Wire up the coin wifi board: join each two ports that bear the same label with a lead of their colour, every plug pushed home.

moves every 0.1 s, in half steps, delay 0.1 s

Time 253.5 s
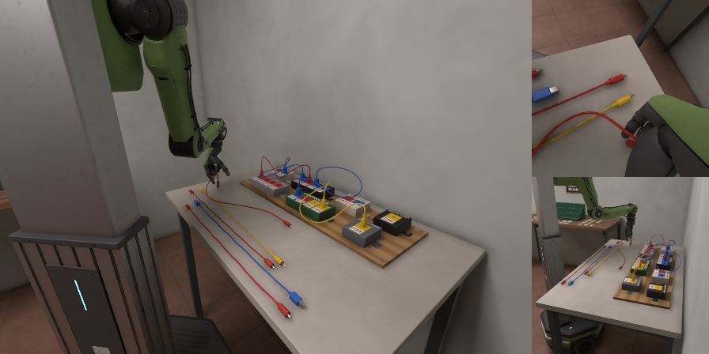C521 R448597507547585477422553534056t515499625i515595626m506544574r490540566e438543442

R504510477
R505508480
R506508483498500499500
R505508485
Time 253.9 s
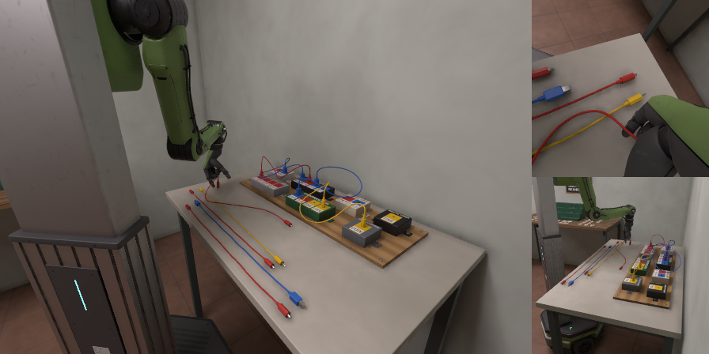C521 R449599502548585476423553534058t515497625i515596626m506544574r490540566e438544437

R503506488r500500501
R501504492
R502502495
R502502496
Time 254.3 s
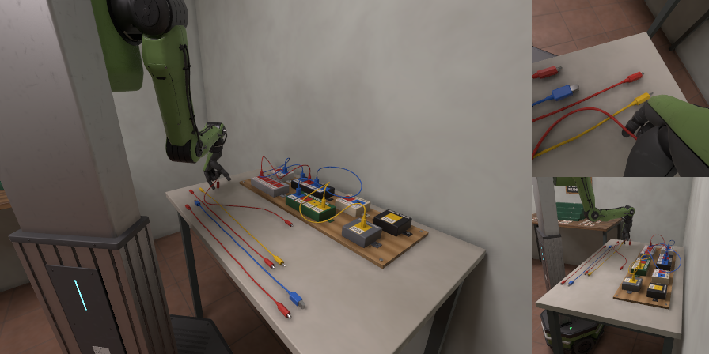C521 R449600500548584476423554534058t515497625i515596626m506544574r490540566e438545436

R500500500
R497492503
R493482506
R489470510501500503500
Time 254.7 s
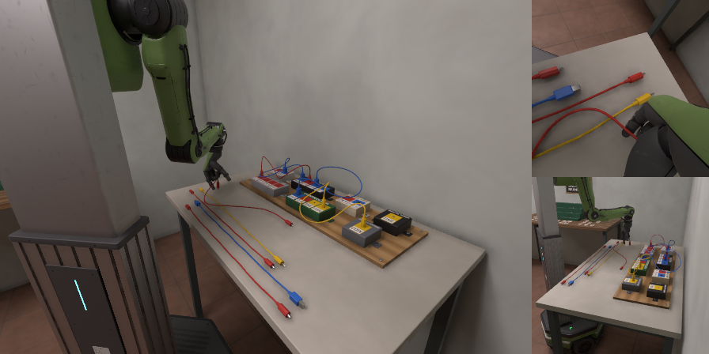C521 R449599500548584476423554534058t515497625i515596626m506544574r490540566e438545436

R486458511500500504500
R484448510
R487444509500502504500
R492462507
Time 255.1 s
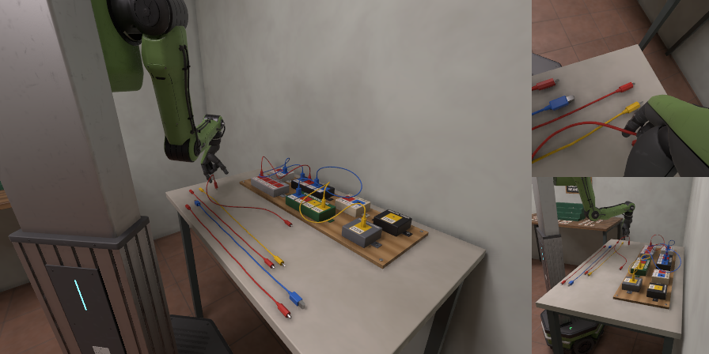C521 R446591502546586476421552534058t515497625i515596626m506544574r490540567e436544438

hold
hold
hold
hold
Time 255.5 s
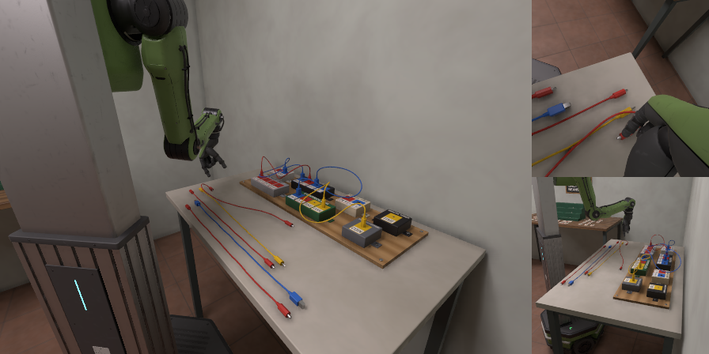C521 R445587503545586476421551535058t515497625i515596626m506544574r490540567e436544439

hold
hold
hold
hold
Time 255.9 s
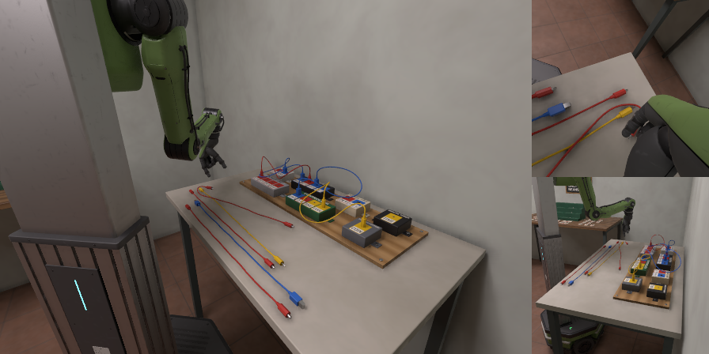C521 R445587503545586476421551535058t515497625i515596626m506544574r490540567e436544439

B500500501
B501500509
B502500521
B503500536
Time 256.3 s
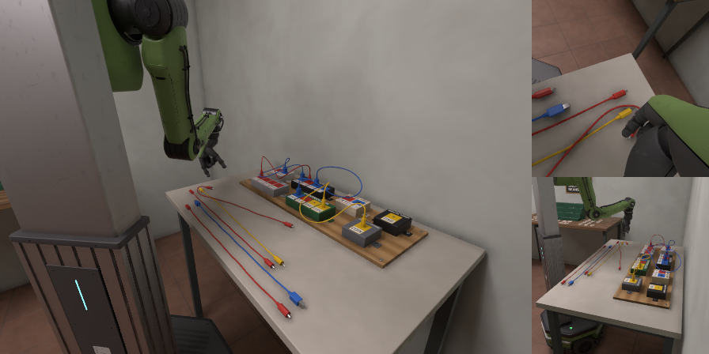C521 R444587503545586477421551534058t515497625i515596626m506544574r490540567e435544440

B504500548
R497500501500498500500 B505500559
B505500567
B506500574
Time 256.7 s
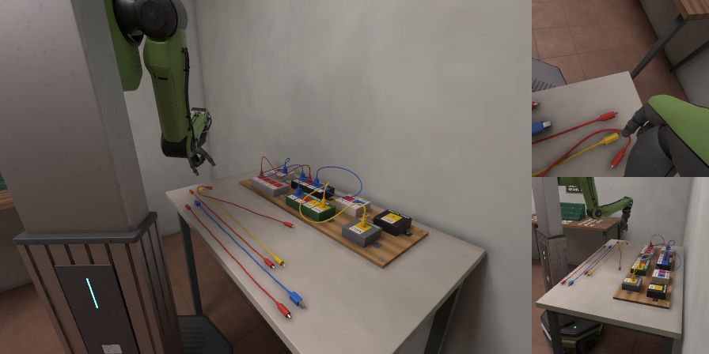C521 R426587512549586485416551519058t515497625i515596626m506544574r490540567e428544448

B507500577
B507500579
R499500502 B507500579
B506500576
